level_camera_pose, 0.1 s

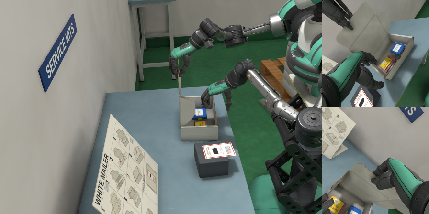R 19 703 1301, -15 99 -1, -98 -15 -9, 0, tips 16 39 123, 21 51 125, 4 49 125, -15 47 122, -27 50 108. L 171 814 1222, -2 100 2, 89 3 -46, 70, tips 15 -4 125, 21 -89 125, 4 -90 125, -13 -90 122, -28 -91 108. Base. Camera 1830, -4 55 83, 100 7 0
R505676575485599499402485491000t500500500i500500500m500500500r500500500l500500500 L543704555498600502589503454070t500500500i500500500m500500500r500500500l500500500 B500500500

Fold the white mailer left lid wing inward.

Rt501515494i499492497m501496498r502496498 L543704555498600502589503454062t500494500i500507500m500507500r500507500l500511501
